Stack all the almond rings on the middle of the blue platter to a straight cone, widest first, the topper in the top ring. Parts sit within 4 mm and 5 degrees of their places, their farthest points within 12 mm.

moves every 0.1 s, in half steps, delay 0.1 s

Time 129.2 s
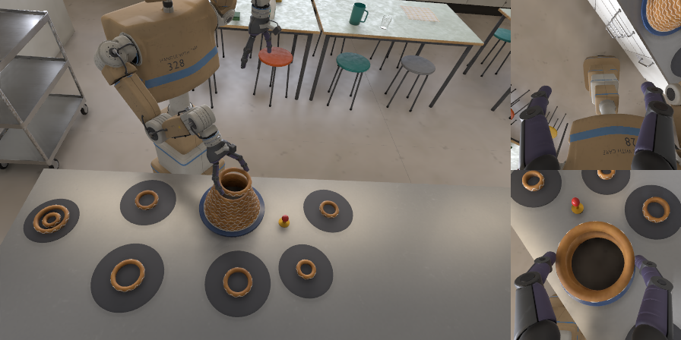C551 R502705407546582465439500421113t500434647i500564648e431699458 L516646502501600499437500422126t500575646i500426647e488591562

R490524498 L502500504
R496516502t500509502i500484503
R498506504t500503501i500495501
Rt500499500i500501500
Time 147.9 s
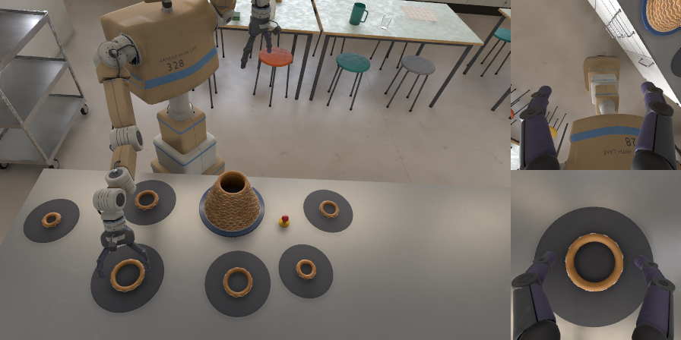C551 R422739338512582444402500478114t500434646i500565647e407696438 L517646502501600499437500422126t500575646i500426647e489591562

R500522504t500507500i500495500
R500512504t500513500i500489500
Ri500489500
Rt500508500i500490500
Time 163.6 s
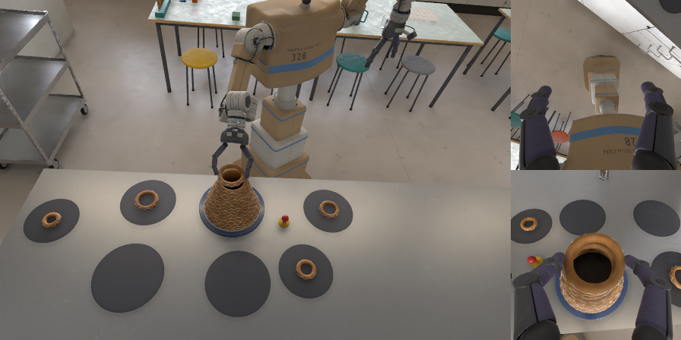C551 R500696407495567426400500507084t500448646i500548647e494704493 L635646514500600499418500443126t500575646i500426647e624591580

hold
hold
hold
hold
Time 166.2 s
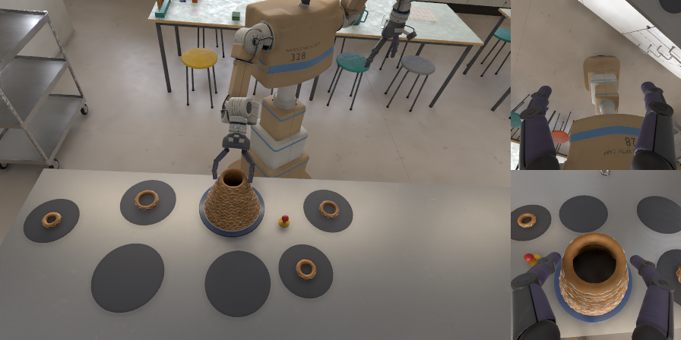C551 R501702406495567426400500507101t500441646i500559647e497707496 L635646514500600499418500443126t500575646i500426647e624591580

hold
hold
hold
R500472504t500502500i500497500
R494450504500502500500t500507501i500490501
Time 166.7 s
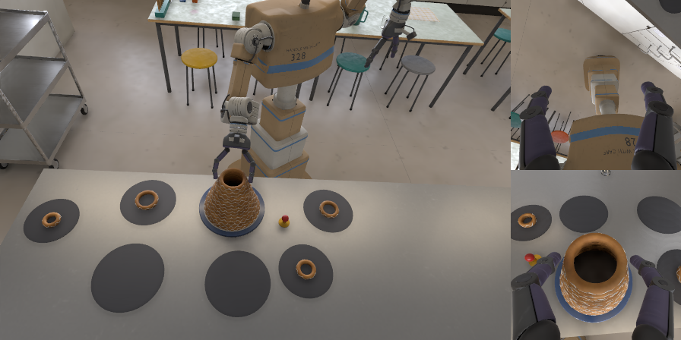C551 R502701407495567426400500507101t500441646i500559647e496706495 L635646514500600499418500443126t500575646i500426647e624591580

R464440505500508500500t500503500i500497500
R432444505500514500500t500508501i500489501
R408466507500516500500t500498499i500504499
R398490506500516500500i500504499
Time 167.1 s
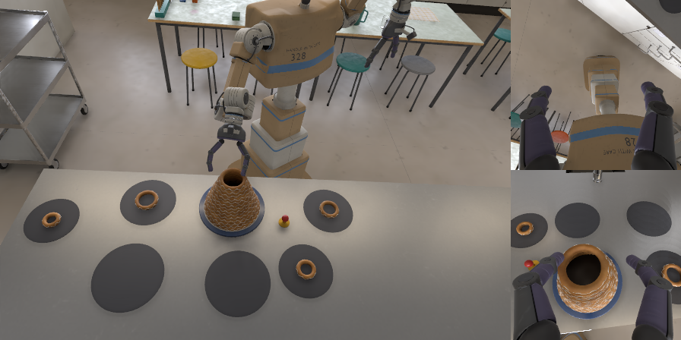C551 R492690407490567426401500514087t500447647i500551647e488700491 L634646514500600499418500443126t500575646i500426647e624591580

R394506506500516500500
R392518506500516500500t500498500
R396526508500516502500
R400532508500518502500
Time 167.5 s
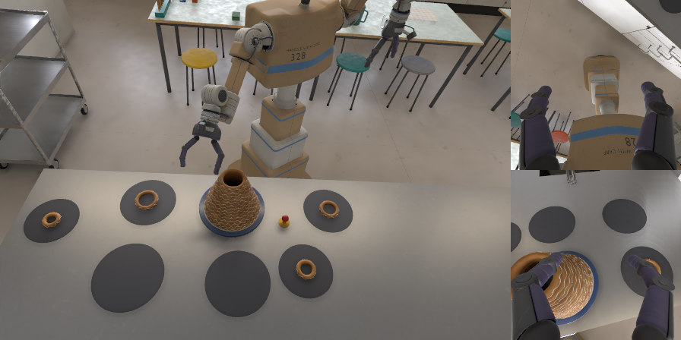C551 R469693407482567428403501524096t500443646i500556646e488701492 L635646514500600499418500443126t500575646i500426647e624591580

R398538506500518502500
R400546506500518502500
R404552507500518502500
R406558507500518502500
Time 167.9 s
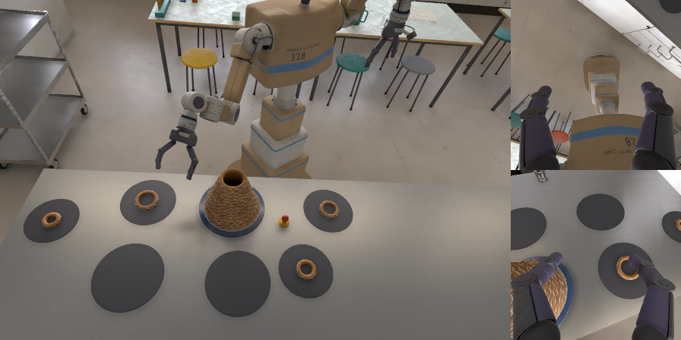C551 R447702408474567431407500535096t500443646i500556646e493702491 L635646514500600499418500443126t500575646i500426647e624591580

R412564507500518502500
R420572507500518502500
R430580505500518502500
R444586503500516502500
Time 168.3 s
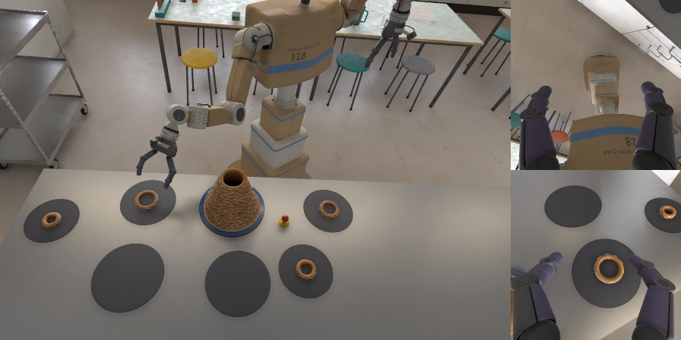C551 R428717409466567434412500547096t500443646i500556646e496699488 L635646514500600499418500443126t500575646i500426647e624591580

R466578503500514502500
R484564504500512502500
R496534504
R500512504
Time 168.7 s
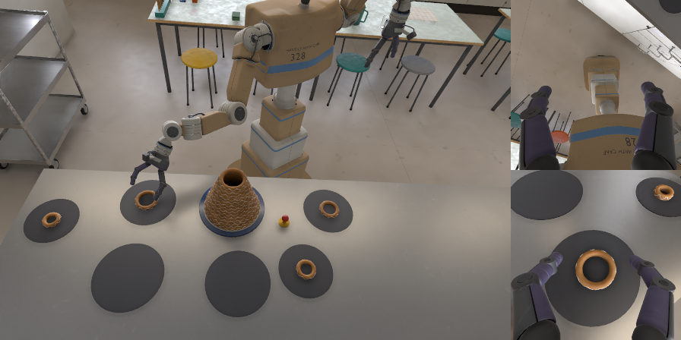C551 R422732409460567438416500554096t500443646i500556646e497700488 L635646514500600499418500443126t500575646i500426647e625591580

hold
hold
R500512502
R500528502498500498500
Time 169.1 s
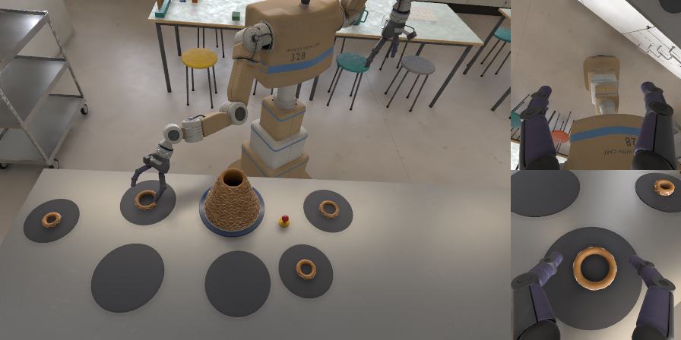C551 R421733409459567438416499555096t500443646i500556646e497700488 L635646514500600499418500443126t500575646i500426647e624591580

R500534502
R500532504
R500528504
R502522504t500508500i500493500
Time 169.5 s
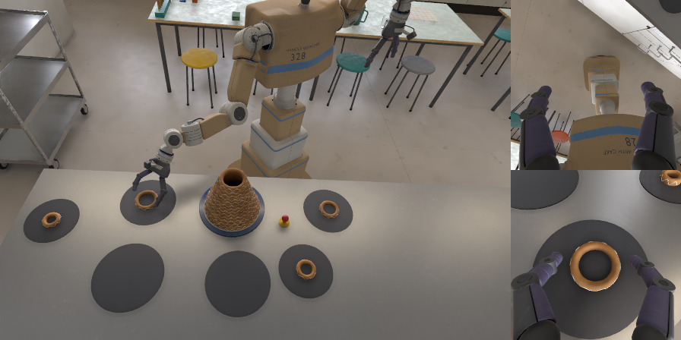C551 R421741409460567437416501555096t500443646i500556646e497700488 L635646514500600499418500443126t500575646i500426647e624591580

R502514504t500514500i500487500
Ri500487500
R500498504i500494500
Rt500496500i500495500
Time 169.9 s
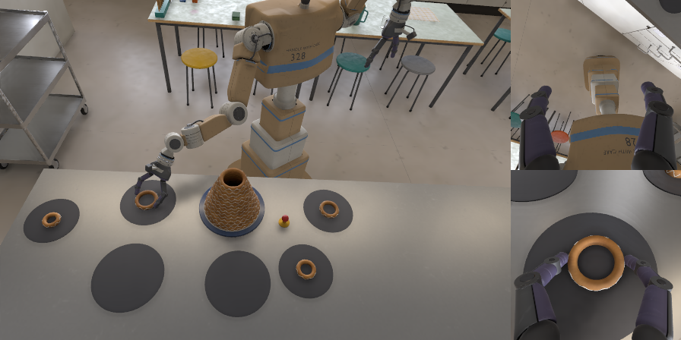C551 R421744409460567437416501555079t500453646i500548646e497701489 L635646514500600499418500443126t500575646i500426647e624591580

Rt500501500i500487500
Rt500508500i500479499
Rt500512500
Rt500517499i500479498
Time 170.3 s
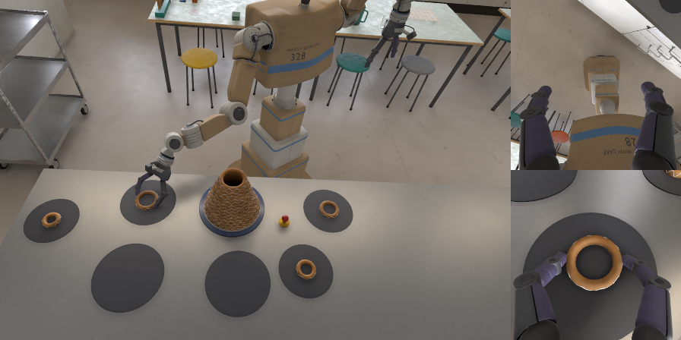C551 R421744409460567437416501555076t500451646i500543647e497701489 L635646514500600499418500443126t500575646i500426647e624591580

R502494502t500518499
R502478502i500479497
R502458504t500516499
R504436504500496500500
R510424502500492500500
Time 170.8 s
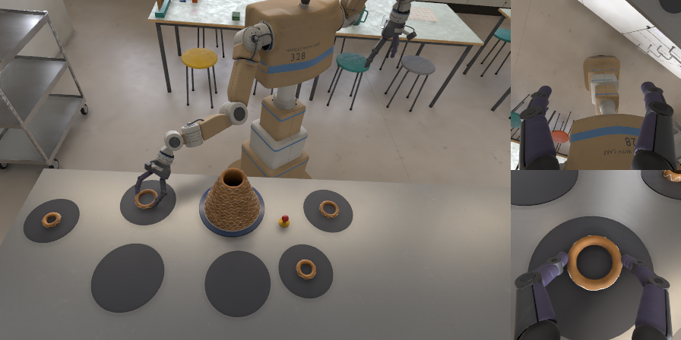C551 R421739409460567437416501554075t500452646i500544647e498700488 L634646514500600499418500443126t500575646i500426647e624591580

R524412498500488500500
R540410497500486500500
R556410497500484500500
R568420495500484500500
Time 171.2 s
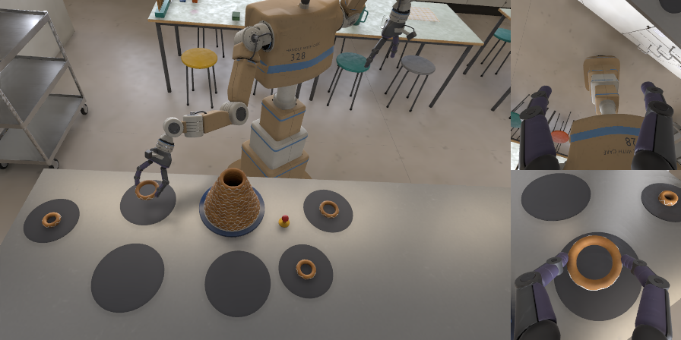C551 R428721408465567434412500547075t500452646i500544647e498700488 L635646514500600499418500443126t500575646i500426647e624591580

R576428495500484500500
R582434495500484500500
R586440497500484500500
R586446497500484500500
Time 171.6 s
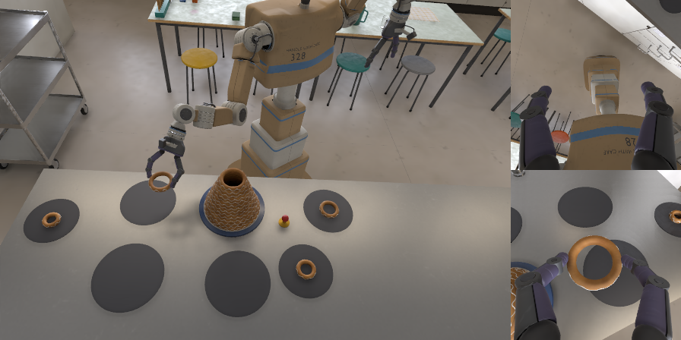C551 R445707407473567431407500536075t500452646i500544647e496702490 L635646514500600499418500443126t500575646i500426647e624591580

R592452499500482498500
R594456499500484498500
R596458501500484498500
R598460502500484500500
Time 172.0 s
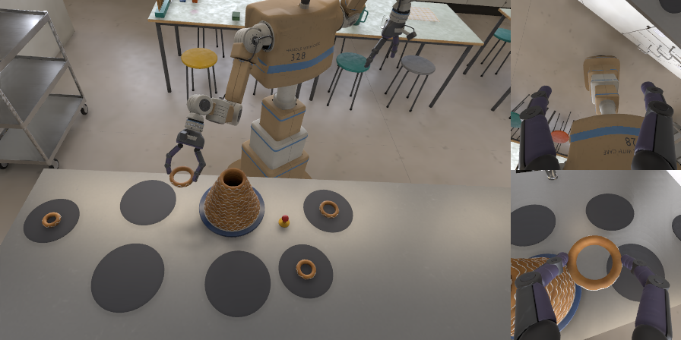C551 R464698406481567428403500526075t500452646i500544647e491702492 L635646514500600499418500443126t500575646i500426647e624591580

R598466503500484500500e506498496
R600470504500482500500e512498492
R600476506498482498500
R598482507498484498500
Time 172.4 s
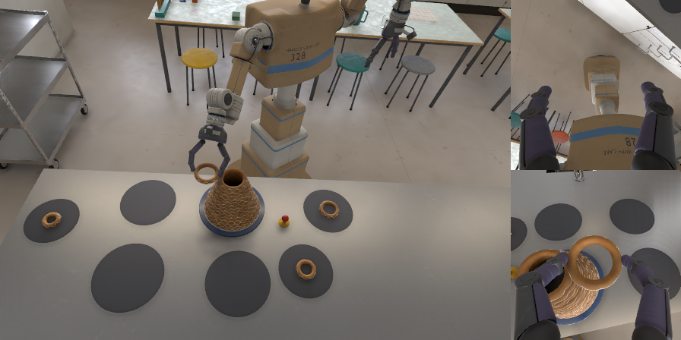C551 R485692406489567427401499514075t500452646i500544647e491701491 L635646514500600499418500443126t500575646i500426647e624591580

R578494507500488498500
R558504507500490498500
R530504504
R510500504500496500500
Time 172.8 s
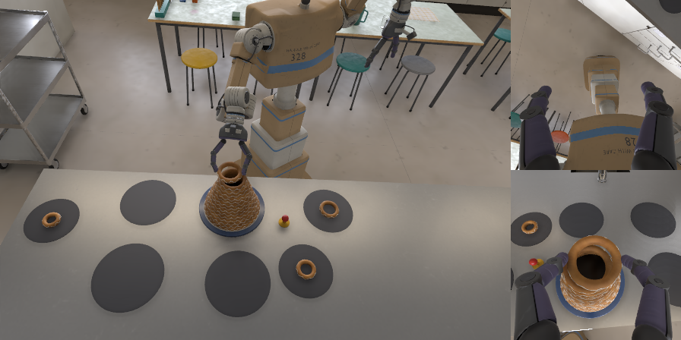C551 R501692407496567426400500506075t500452646i500544647e494702491 L635646514500600499418500443126t500575646i500426647e624591580

hold
R500496504
R502500504
R502512504498500500500
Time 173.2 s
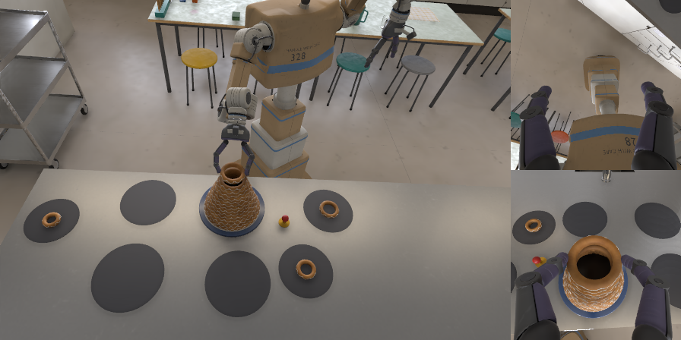C551 R501692407496567426400500505075t500452646i500544647e494702491 L634646514500600499418500443126t500575646i500426647e624591580

R502526504496500500500
R502526504
R502518504t500512499i500484498
R500506502t500504500i500494500
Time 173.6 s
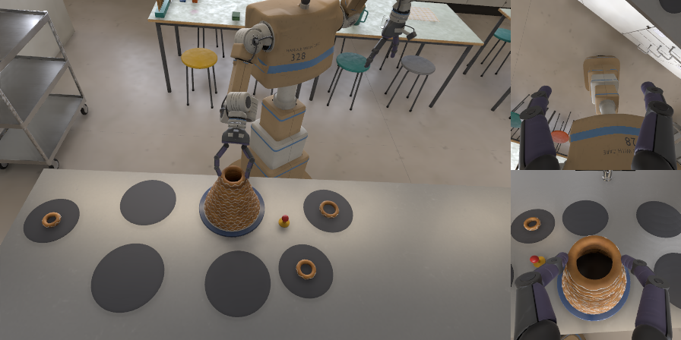C551 R501698407497566425400500505075t500452646i500544647e497706494 L635646514500600499418500443126t500575646i500426647e624591580

Rt500499500i500501500
Rt500497500i500503500
Rt500495500i500504500
Rt500492500i500510500
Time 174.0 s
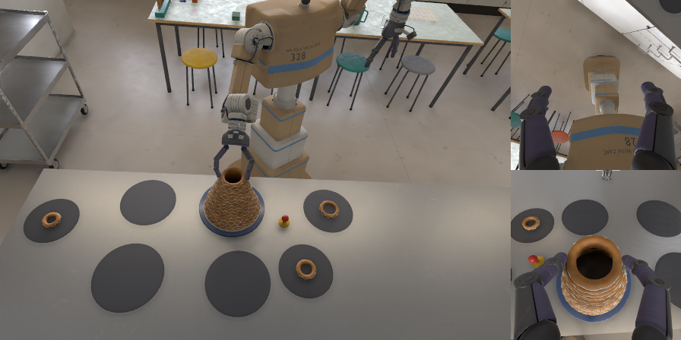C551 R501698407496566425400500505080t500450646i500547647e497706494 L635646514500600499418500443126t500575646i500426647e624591580

Rt500493500i500510500
Rt500498500i500506500
hold
Rt500502500i500499500
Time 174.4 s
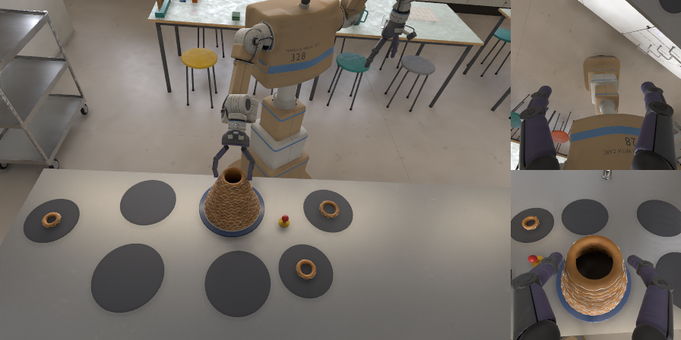C551 R501698406496566425400500505093t500445646i500555647e497706494 L635646514500600499418500443126t500575646i500426647e624591580

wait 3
R502496504
hold
R500492504t500503500i500497500
R502472504i500494500
R510452504500498500500i500497500
R538442503500490500500t500504500i500493500
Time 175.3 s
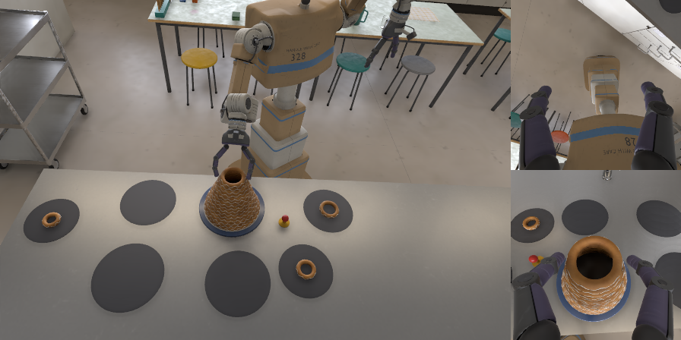C551 R502695407496566425400500505088t500447646i500551647e495704492 L635646514500600499418500443126t500575646i500426647e624591580

R572448505500484500500t500501500i500501500
R598466505500482500500
R608488506500482500500t500498500
R612502506500482498500t500499500
